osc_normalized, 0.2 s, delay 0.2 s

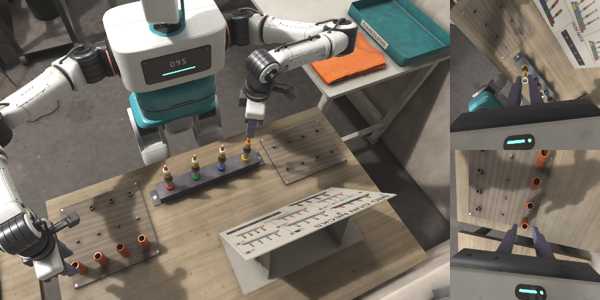R 521 -433 106, 0 0 -100, 99 14 0, 42. L 358 148 205, 0 0 -100, 88 -48 0, 17. Base. Camera 831 -149 991, -47 22 -85, 37 93 3

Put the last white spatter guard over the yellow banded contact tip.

[0.000, 0.000, 0.000, 0.000, 0.000, 0.000, 0.35, -0.003, -0.005, -0.055, 0.000, 0.000, 0.000, 1.00, 0.000, 0.000, 0.000]
